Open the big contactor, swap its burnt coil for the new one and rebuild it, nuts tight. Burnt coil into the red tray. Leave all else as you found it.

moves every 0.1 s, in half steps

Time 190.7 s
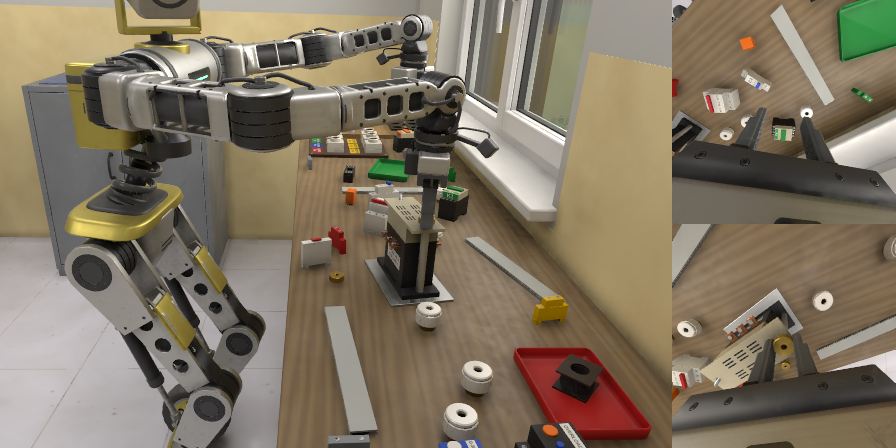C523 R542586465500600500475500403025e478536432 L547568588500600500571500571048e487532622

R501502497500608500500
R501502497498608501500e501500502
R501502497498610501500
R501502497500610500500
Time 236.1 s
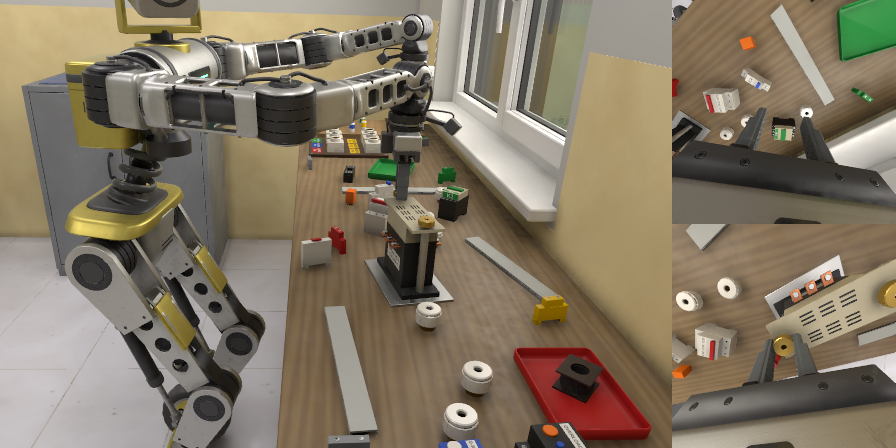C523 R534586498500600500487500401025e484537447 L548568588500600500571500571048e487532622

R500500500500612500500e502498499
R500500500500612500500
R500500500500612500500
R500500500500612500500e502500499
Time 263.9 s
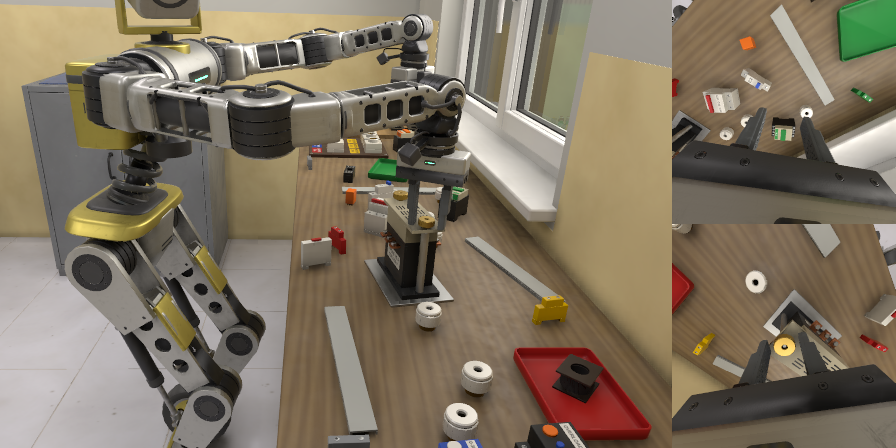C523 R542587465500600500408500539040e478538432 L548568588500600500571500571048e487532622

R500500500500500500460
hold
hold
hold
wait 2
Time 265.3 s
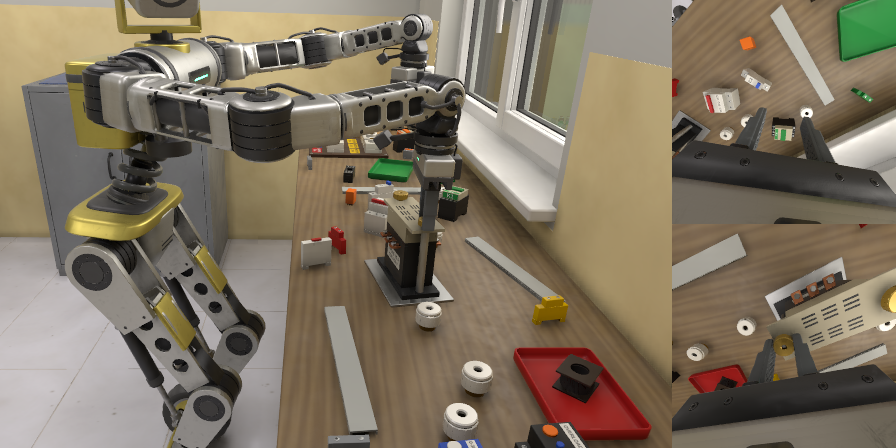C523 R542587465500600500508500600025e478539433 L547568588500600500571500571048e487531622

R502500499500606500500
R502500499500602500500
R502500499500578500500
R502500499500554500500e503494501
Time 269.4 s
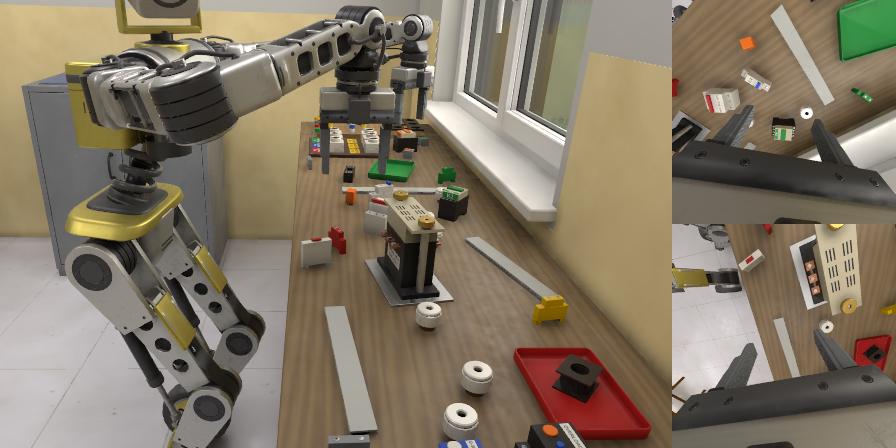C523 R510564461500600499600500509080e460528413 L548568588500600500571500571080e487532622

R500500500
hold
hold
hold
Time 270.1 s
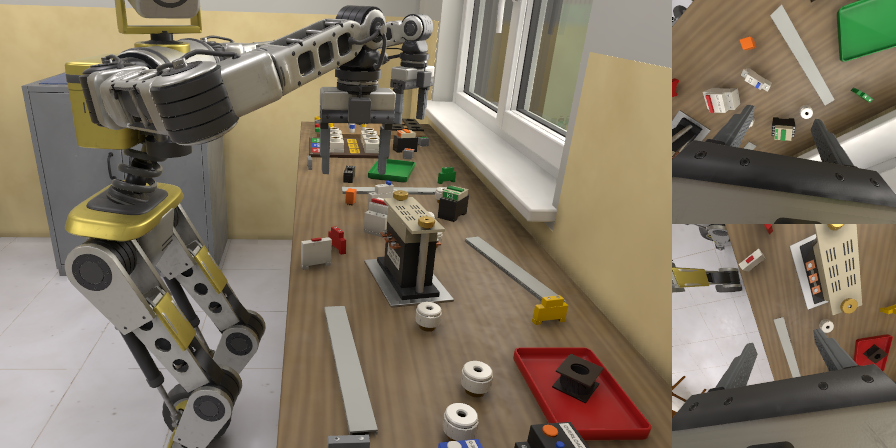C523 R510564461500600499600500509080e460528413 L548568588500600500571500571080e487532622

done
